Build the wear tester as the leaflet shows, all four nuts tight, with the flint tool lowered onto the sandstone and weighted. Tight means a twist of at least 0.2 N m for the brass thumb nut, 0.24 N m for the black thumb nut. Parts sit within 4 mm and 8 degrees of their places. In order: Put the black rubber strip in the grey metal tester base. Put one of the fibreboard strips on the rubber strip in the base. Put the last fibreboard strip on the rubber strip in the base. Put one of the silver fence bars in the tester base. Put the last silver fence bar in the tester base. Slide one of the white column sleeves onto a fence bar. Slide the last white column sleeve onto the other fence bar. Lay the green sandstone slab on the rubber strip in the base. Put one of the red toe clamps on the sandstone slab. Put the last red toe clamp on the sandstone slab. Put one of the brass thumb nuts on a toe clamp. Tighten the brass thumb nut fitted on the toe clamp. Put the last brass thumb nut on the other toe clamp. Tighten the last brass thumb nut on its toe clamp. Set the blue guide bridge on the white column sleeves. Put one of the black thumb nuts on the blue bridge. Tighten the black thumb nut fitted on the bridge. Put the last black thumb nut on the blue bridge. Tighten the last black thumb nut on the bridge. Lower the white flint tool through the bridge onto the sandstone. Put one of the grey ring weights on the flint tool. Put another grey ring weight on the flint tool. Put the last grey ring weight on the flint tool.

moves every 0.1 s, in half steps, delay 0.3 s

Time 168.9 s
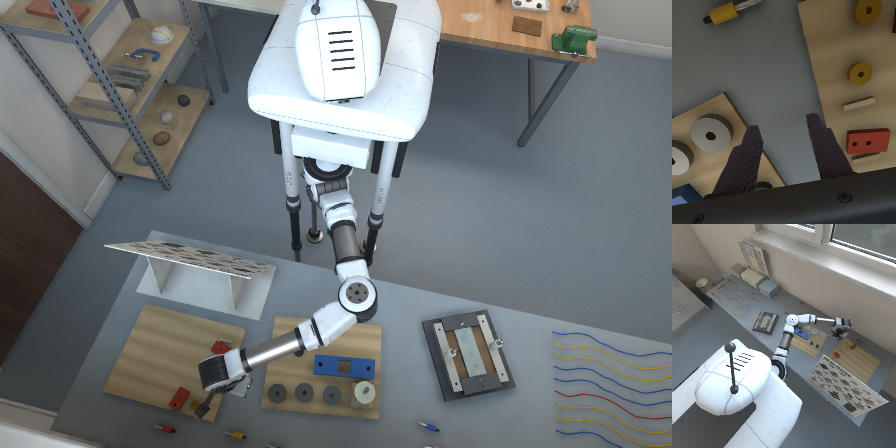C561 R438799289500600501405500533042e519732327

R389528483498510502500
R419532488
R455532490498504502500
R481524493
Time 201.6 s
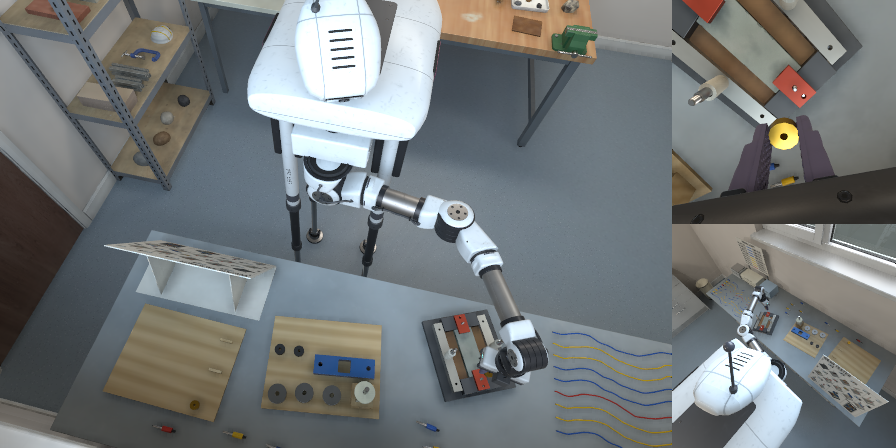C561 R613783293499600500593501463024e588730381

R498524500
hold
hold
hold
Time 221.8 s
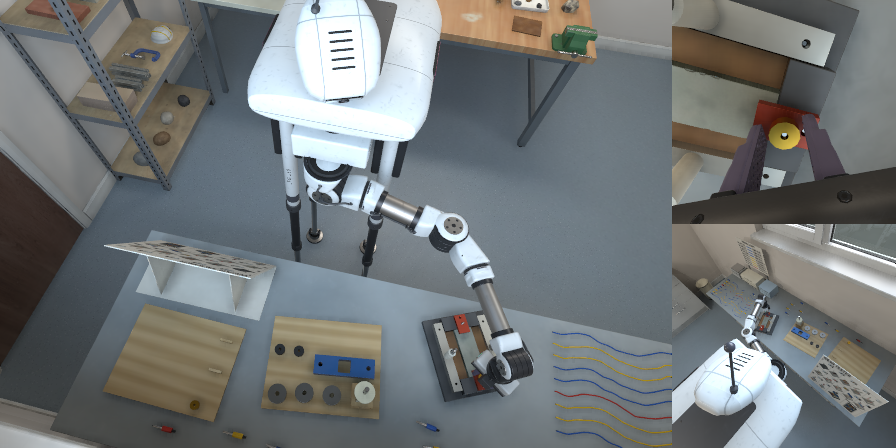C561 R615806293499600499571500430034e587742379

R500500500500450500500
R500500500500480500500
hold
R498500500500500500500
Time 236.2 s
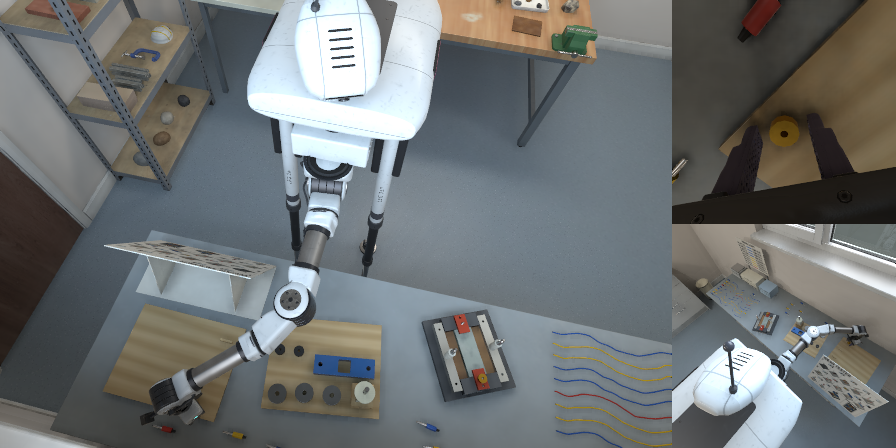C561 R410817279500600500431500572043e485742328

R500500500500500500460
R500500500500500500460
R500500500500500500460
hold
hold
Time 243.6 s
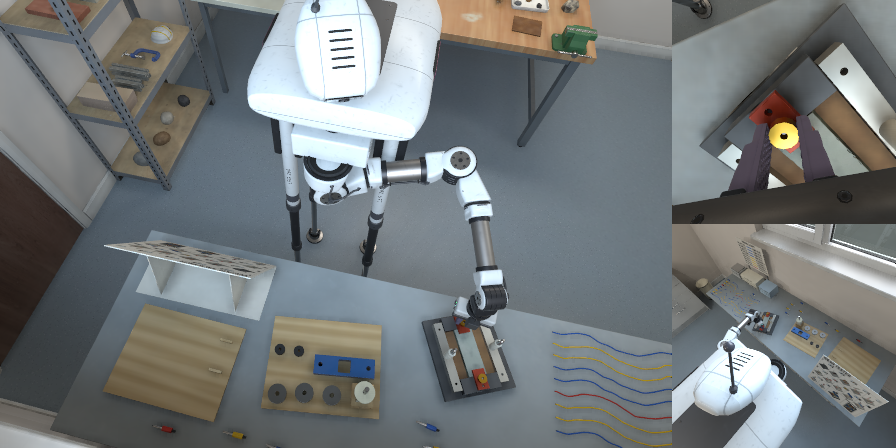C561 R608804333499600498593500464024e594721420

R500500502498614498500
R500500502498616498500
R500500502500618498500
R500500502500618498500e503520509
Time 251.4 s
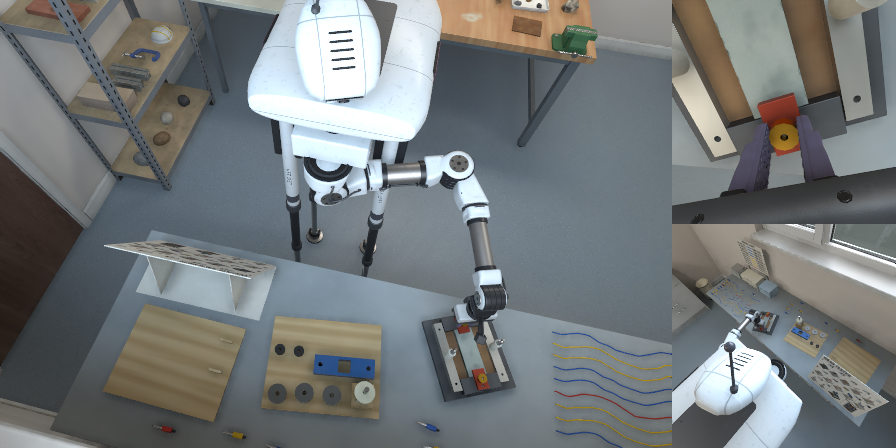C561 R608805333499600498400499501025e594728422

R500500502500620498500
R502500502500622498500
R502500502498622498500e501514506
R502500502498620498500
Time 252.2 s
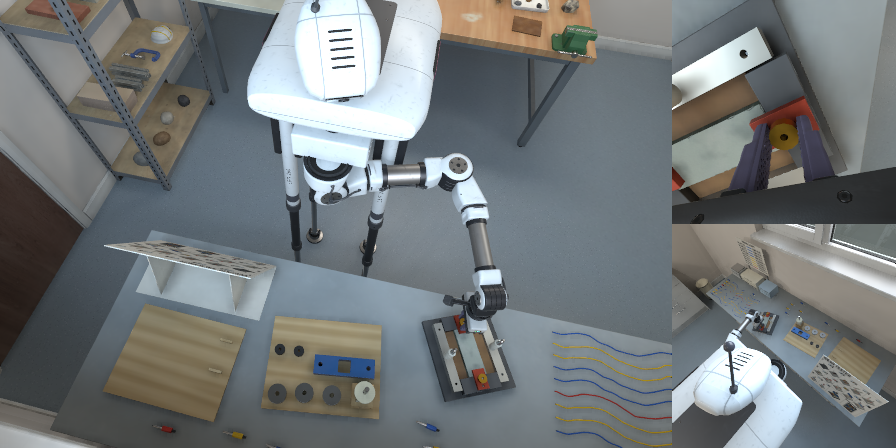C561 R608805333499600498516502599025e595732423

R500500500500586498515
R500500500500546498510
R500500500500504500500
R500500500500462500500
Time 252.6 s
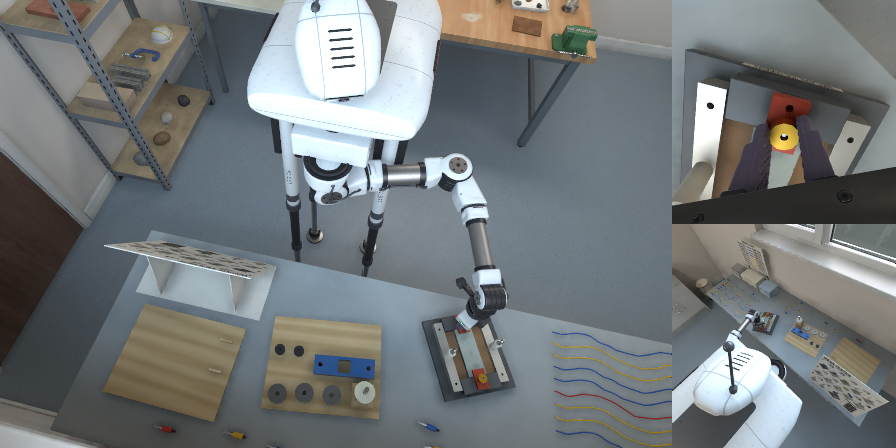C561 R608805333499600498583502556024e595732423

R500500500500430500500
R500500500500404500500
R500500500500386502500e500502500
R500500500500378502500
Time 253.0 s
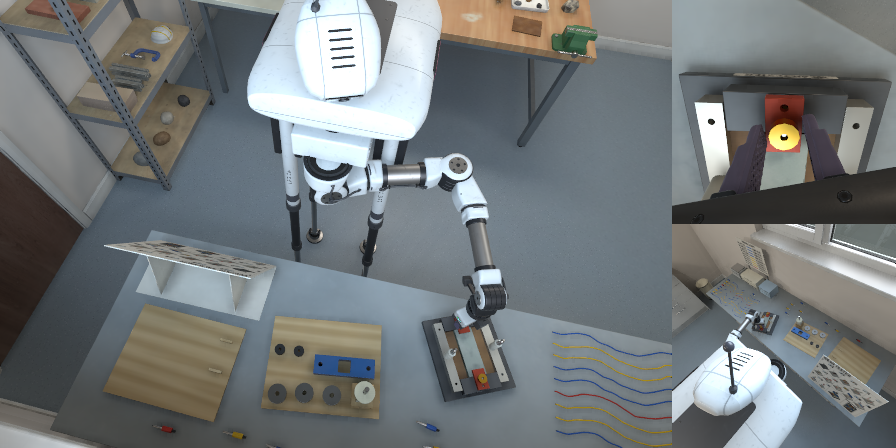C561 R608805333499600498588502548034e595732423

R500500500500376502500
R500500500500376502500
R500500500502376502500
R500500500502376502500
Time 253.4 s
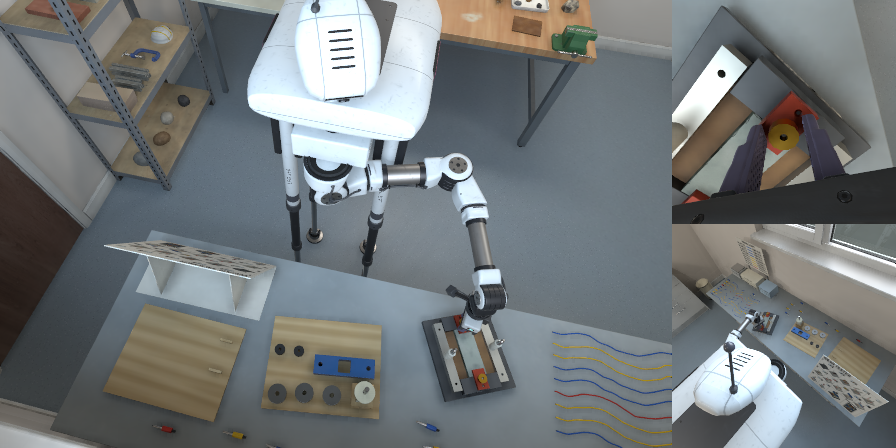C561 R608805333499600498530502595034e595732423

R500500500500376500500
R500500500500378500500e500498502
R500500500500378502500
R500500500500376502500
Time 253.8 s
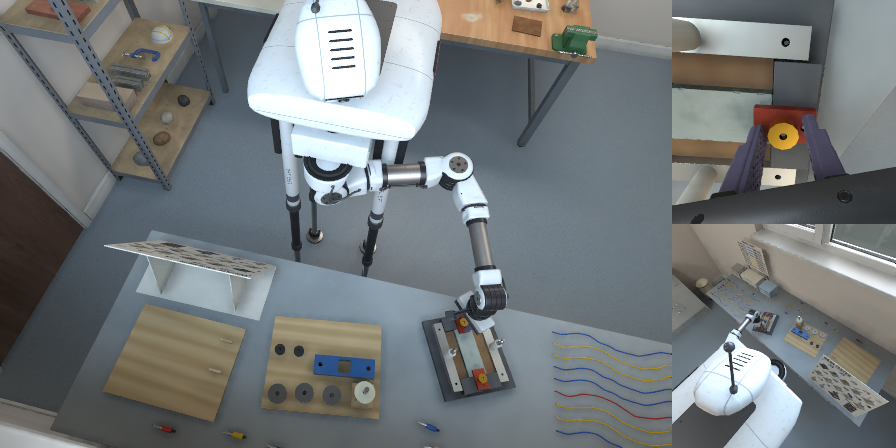C561 R608805333499600498445501584034e595730423

R500500500500376502500
R500500500500376502500
R500500500500376502500
R500500500502376500500
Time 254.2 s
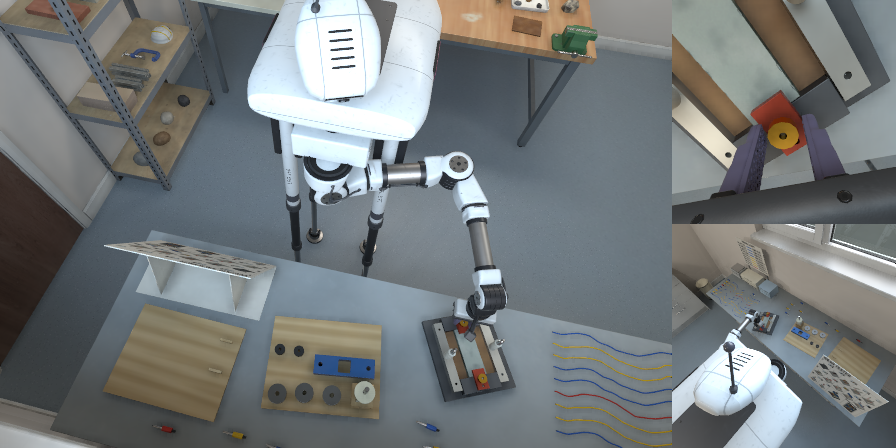C561 R608805333499600498401500511034e595729423

R500500500502376502500
R500500500500376502500
R502500500500378500500e500496500
R500500500500378500500
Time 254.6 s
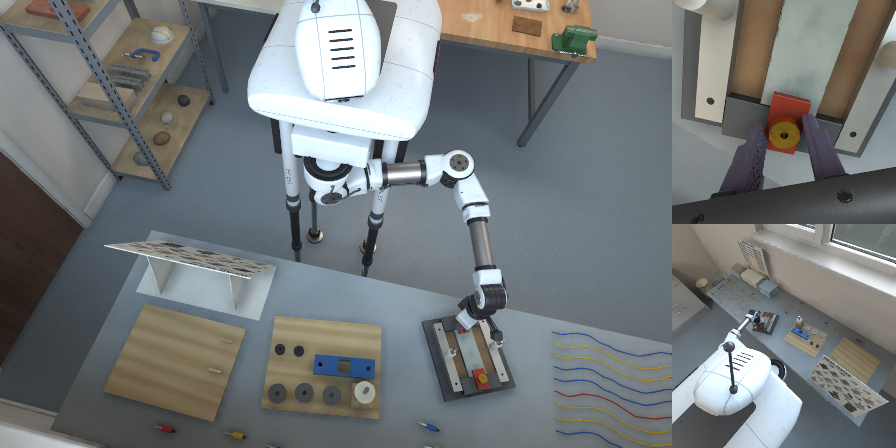C561 R608805333499600498429498430034e594727422

R500500500500376502500
R500500500500376502500
R500498500502376502500
R498500500502376502500
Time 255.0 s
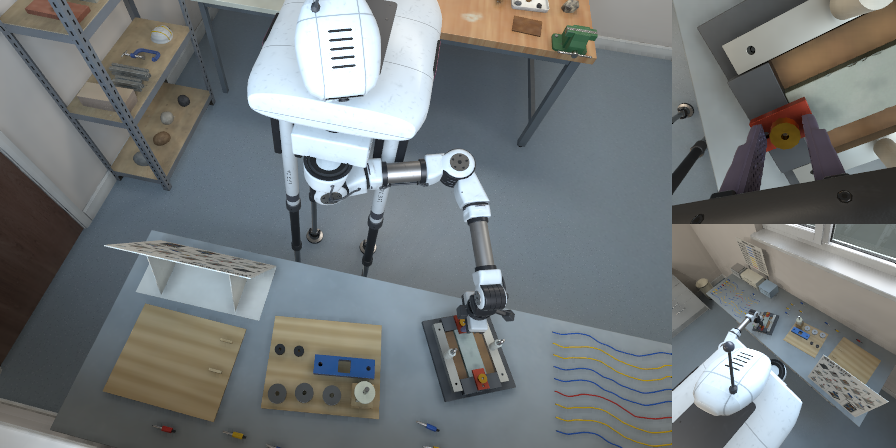C561 R608805333500600498509498400034e594726422

R500500500500382502466
R500500500500414500500
R500500500500452500500
R500500500500480500500
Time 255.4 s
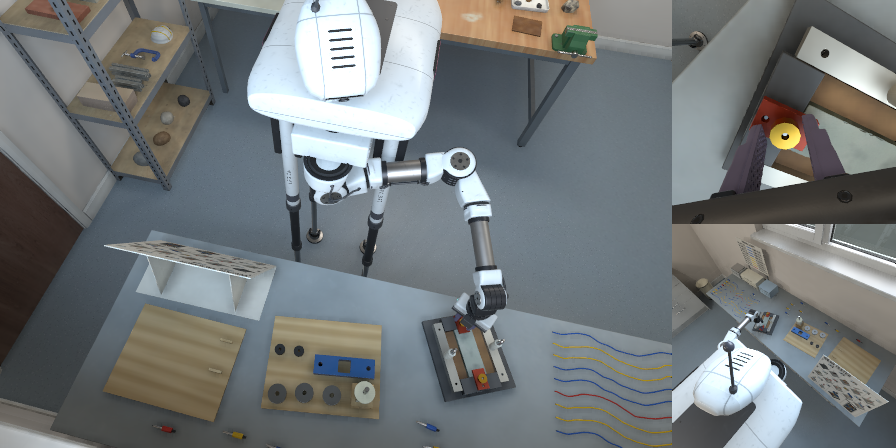C561 R608805333499600498583500444034e594722421

hold
hold
hold
hold
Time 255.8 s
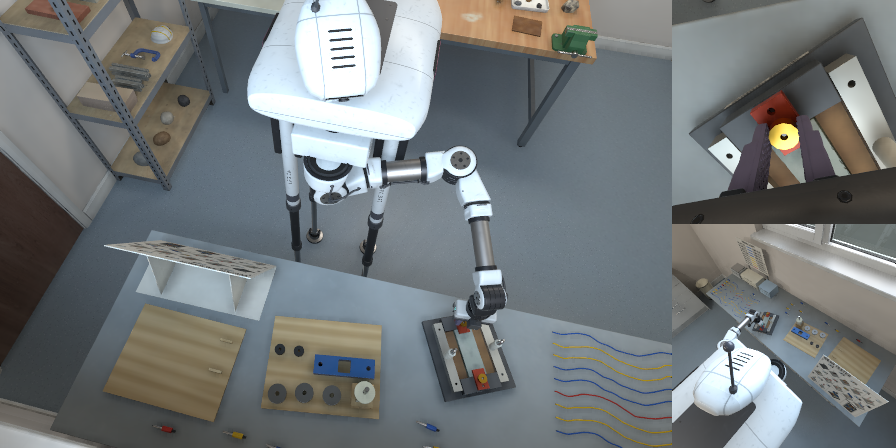C561 R608805333500600498599500483025e594720420

R500500500500534500500
R500500500500570500500
R500500500500596500500
R500500502500610498500e503522507
R500500502500618498500
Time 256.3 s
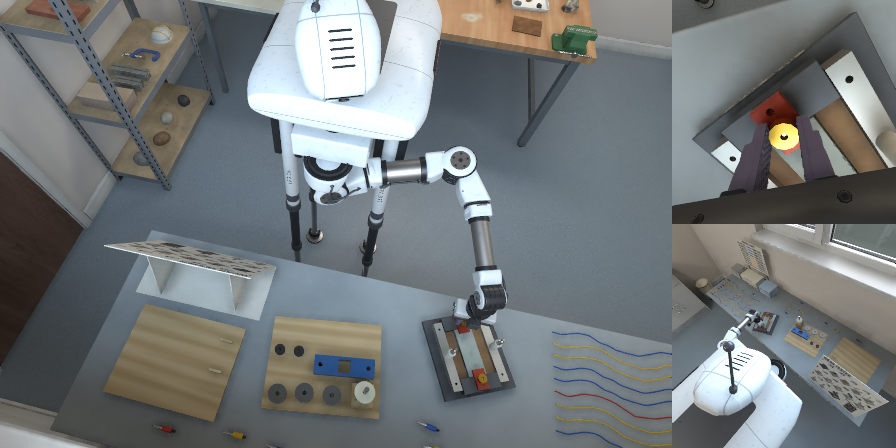C561 R608805333500600498595500469025e594721420

R500500502500620498500
R500500502500620498500
R500500502498620498500
R500500502498622498500
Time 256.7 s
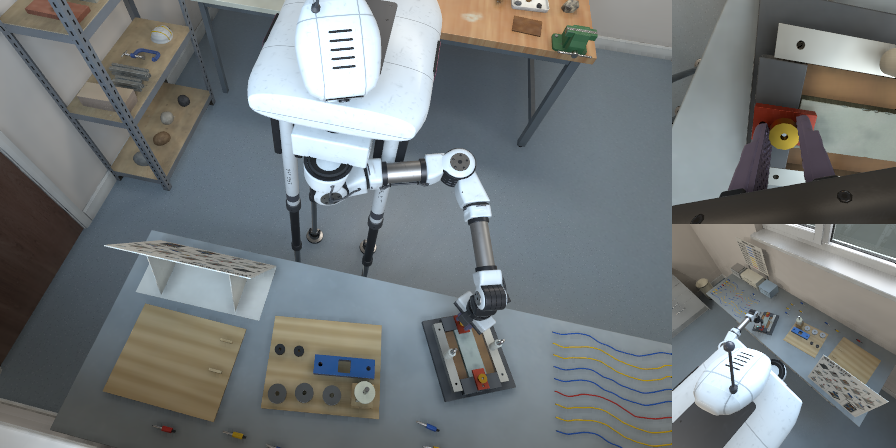C561 R609805333499600498545499411025e594724421

R498500502500622500500
R498500502500620500500
R500500502500620498500
R500500502500620498500
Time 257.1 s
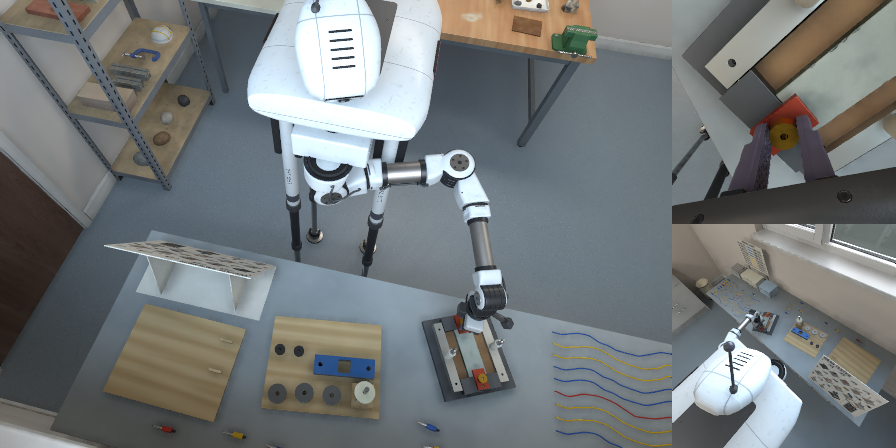C561 R609805333500600498461498408025e594726422

R500500502500620498500
R500502502500620498500e501516506
R500502502500620498500
R500502502500620498500
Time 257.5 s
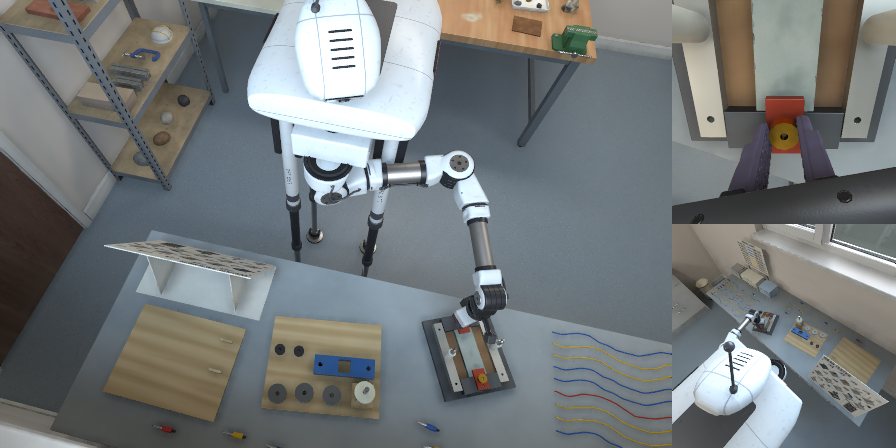C561 R608805333499600498405499469025e594728422

R500502502500622498500
R500502502500622498500
R500502502500620498500
R500502502498620498500
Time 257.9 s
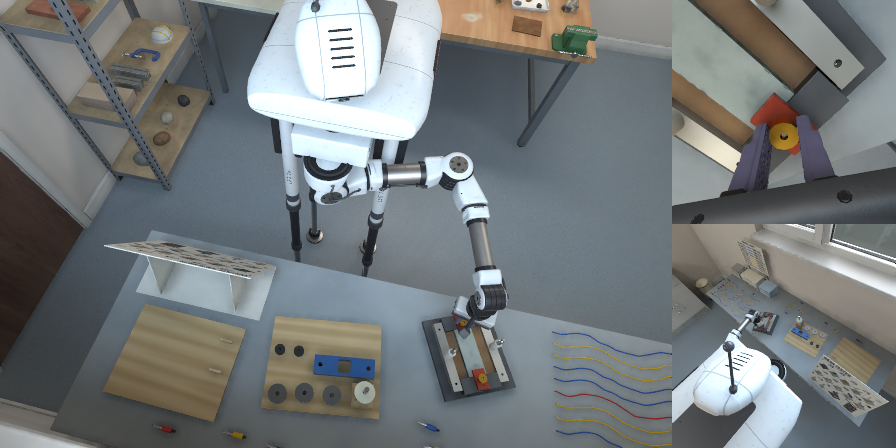C561 R608805333499600498415500552025e595730423

R500502502498620498500
R500502502498620498500
R500502502500620498500
R500502502500620498500e500510502
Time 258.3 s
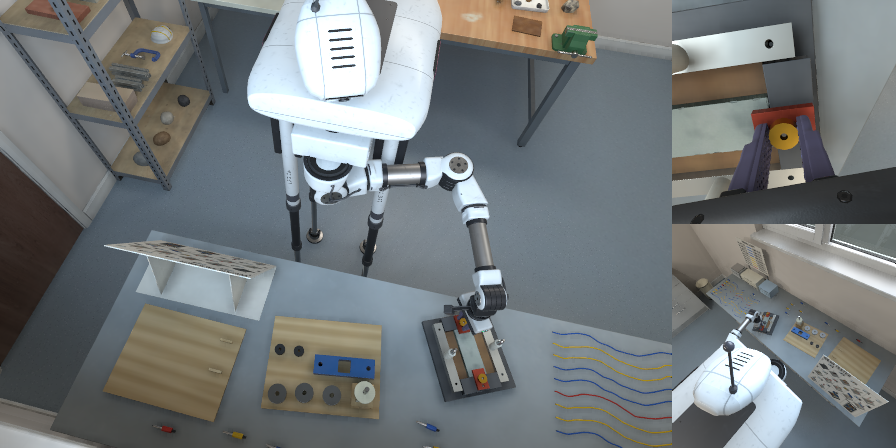C561 R608805333499600498484502599025e595731423

R500502500500618498500
R500502500500606498500
R500502500500588498514
R500502500500548500510
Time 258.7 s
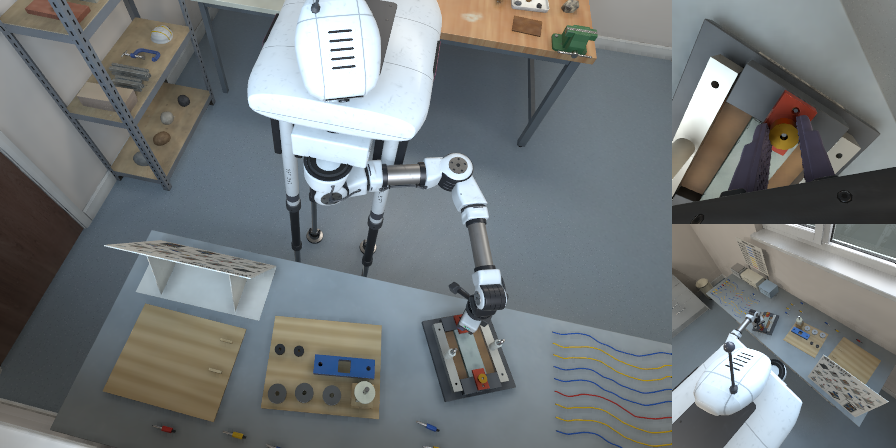C561 R608805333499600498564502577025e595732423

R500502500500504500500
R500500500500462500500
R500498500500430500500
R500500500500402500500
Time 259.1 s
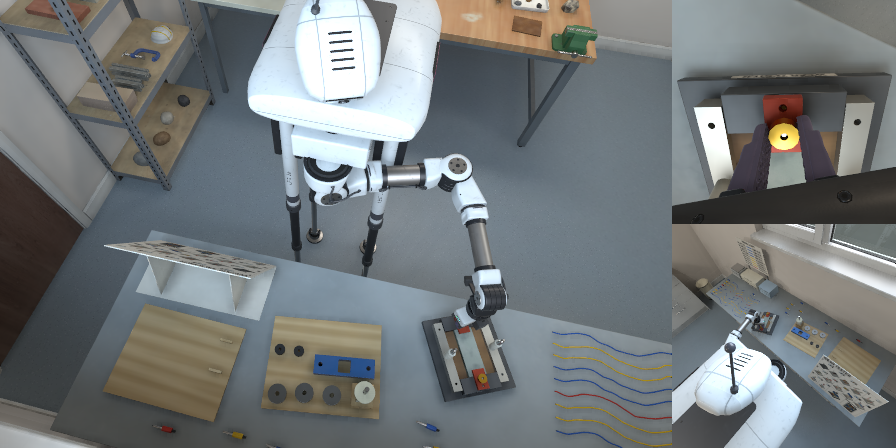C561 R608805333499600498593502537033e595733423

R500500500500386502500
R500500500500378502500e500498498
R502500500502376502500
R500500500502376502500
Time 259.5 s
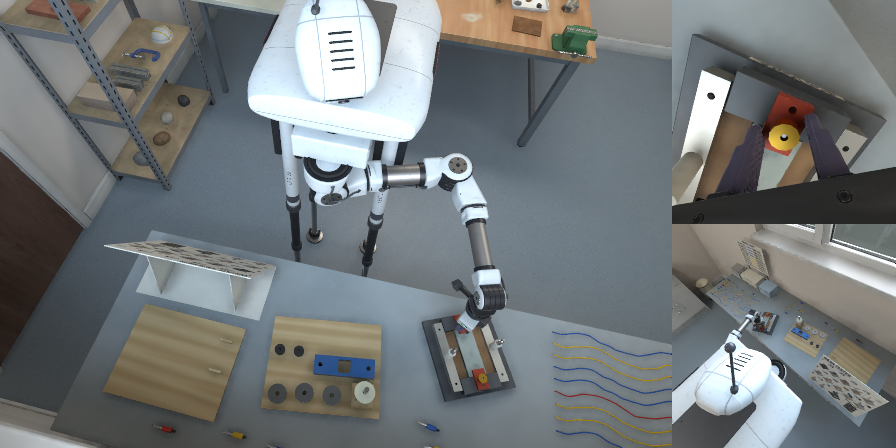C561 R608805333500600498560502580037e595732423

R500500500500378502500
R500500500500378500500e500496502
R500500500500376502500
R500500500500376502500
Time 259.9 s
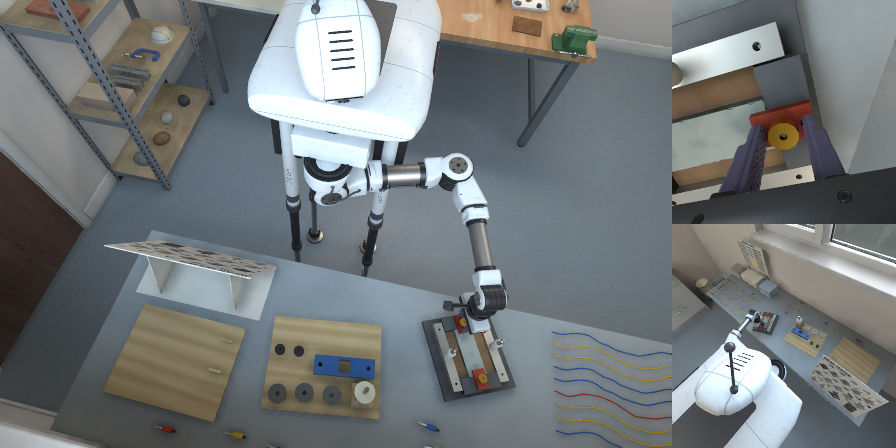C561 R608805333499600498476501597035e595731423

R500500500500376502500
R500500500500376502500
R500500500500376502500e500496498
R500500500502376502500
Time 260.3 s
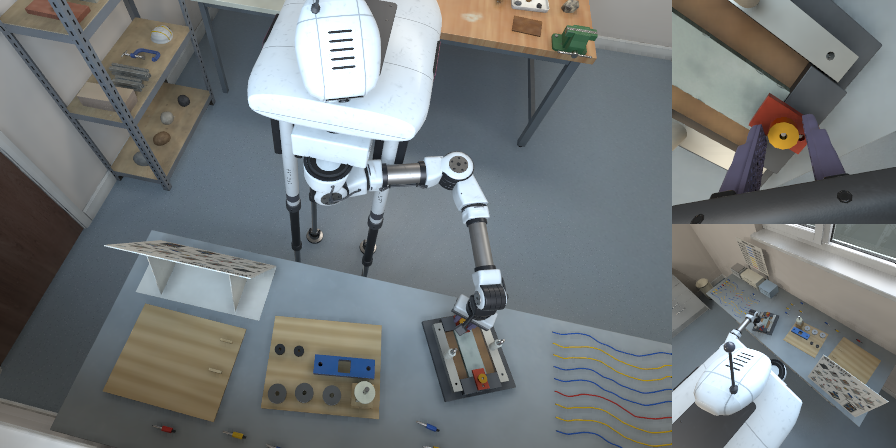C561 R609805333499600498410500543035e595730423

R500500500502376500500
R500500500502378500500
R500498500500378500500
R500500500500376502500
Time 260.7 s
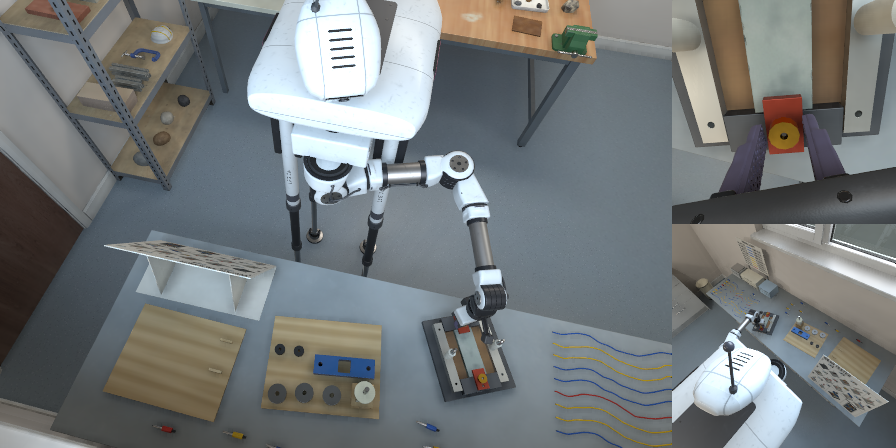C561 R608805333499600498410498457035e595729423

R500500500500376502500e500498500
R500500500500376502500
R500500500500376500500
R500500502500376502500
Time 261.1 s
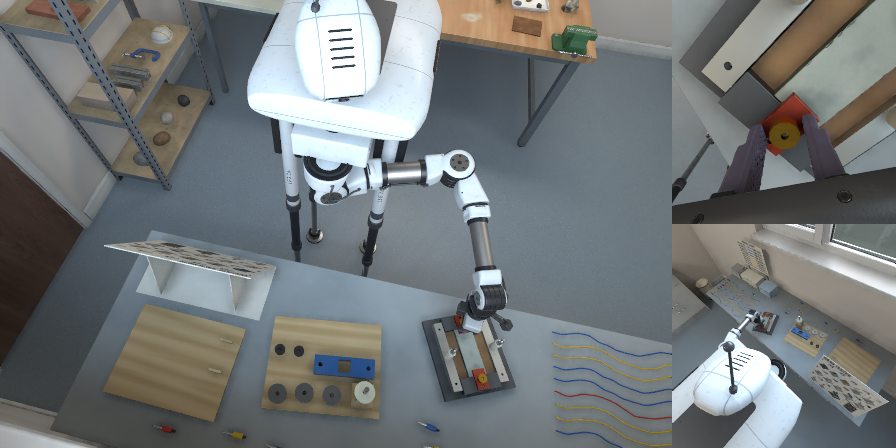C561 R608805333499600498475498403035e594726422

R500500500500376502500
R500500500502376502500
R500500500502384502466
R500500500500416500500
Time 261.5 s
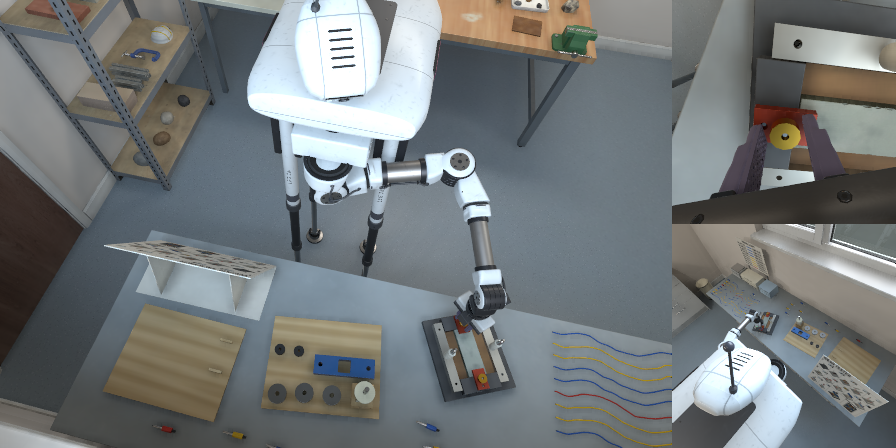C561 R608805334499600498560498420035e594725422

R500500500500450500500
hold
R500500500500494500500
hold
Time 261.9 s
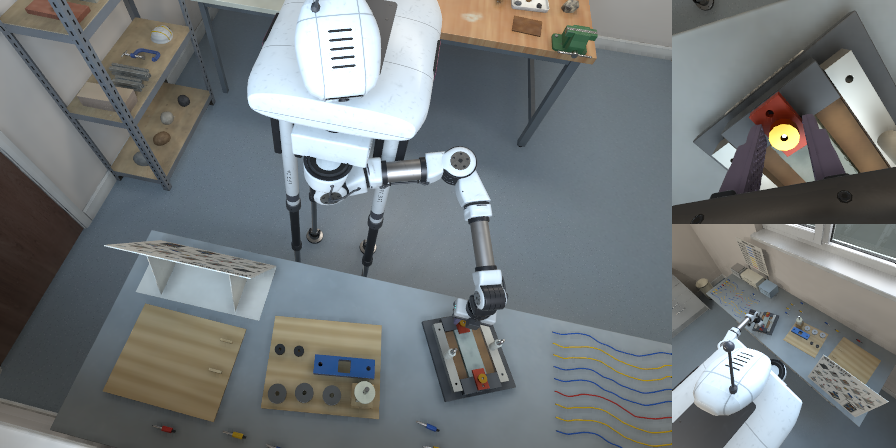C561 R608805333500600498597500478033e594722421

hold
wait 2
R500500500500534500500
R500500500500568500500
R500500500500596500500
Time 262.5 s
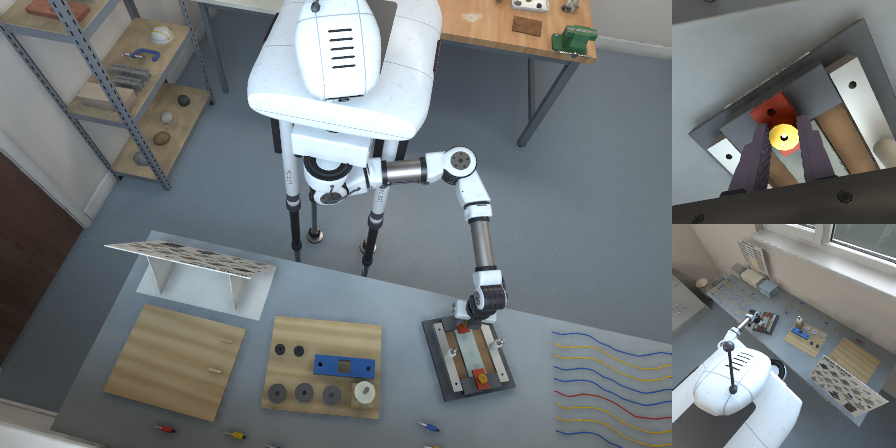C561 R608805333500600498599500483025e594721420

R500500500500610498500e503520509
R500500500500618498500
R500500500498620498500
R498500500498622498500
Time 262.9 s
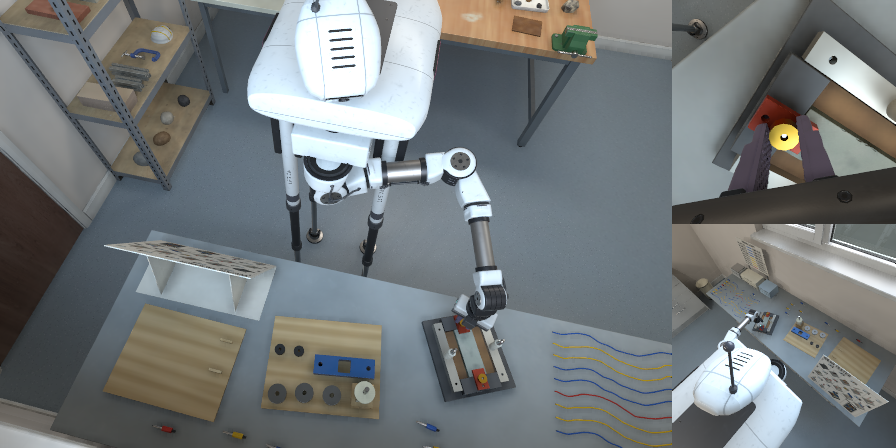C561 R609805333499600498577500437025e594722421

R498500502498620498500
R498500502500620500500
R498500502500620500500
R498500502500620500500
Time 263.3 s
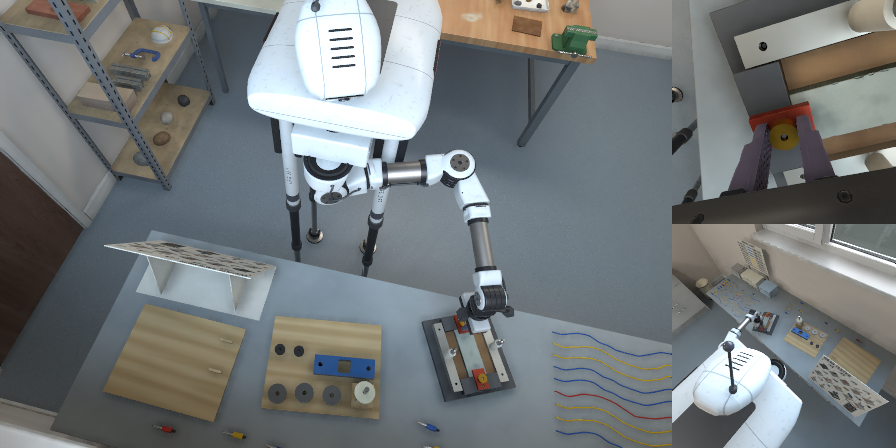C561 R609805333500600498503498400025e594726422

R498500502500620498500
R500500502500620498500e501518508
R500500502500622498500
R500500502500620498500
